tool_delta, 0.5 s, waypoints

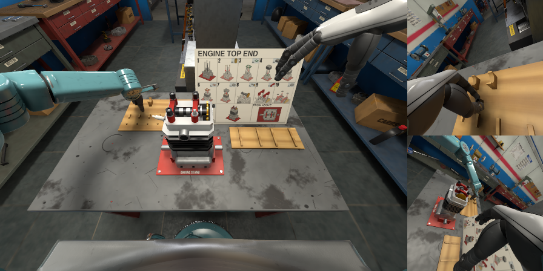R 217 165 250, 0 100 0, -86 0 50, 96, tips 16 -12 123, 21 105 124, 4 106 126. L -303 463 488, 0 100 0, 64 0 -77, 1, tips 15 -35 124, 16 -59 125, 6 -44 67. Base. Head 0 55. Camera 494, 0 82 57, 100 0 0

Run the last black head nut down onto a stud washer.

R500500500500500500499t500500501i500501500m500500500 L508562433500500532499t501491497i501510497m500499497 B500500500 E499500
